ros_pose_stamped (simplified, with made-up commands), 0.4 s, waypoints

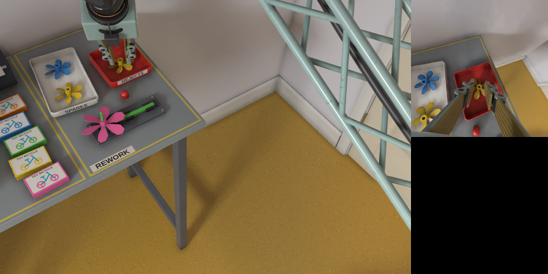R 1025 -7 40, 33 -18 -93, -48 -88 0, 32. Camera 164 361 871, 48 -38 -79, -58 -81 3
pose: {position: {x: 1.0254, y: -0.0065, z: 0.0399}, orientation: {x: 0.951, y: -0.243, z: 0.185, w: 0.045}}
gripper: {position: 0.0316}

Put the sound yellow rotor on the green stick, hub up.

pose: {position: {x: 1.0234, y: 0.0068, z: 0.0816}, orientation: {x: 0.954, y: -0.234, z: 0.183, w: 0.046}}
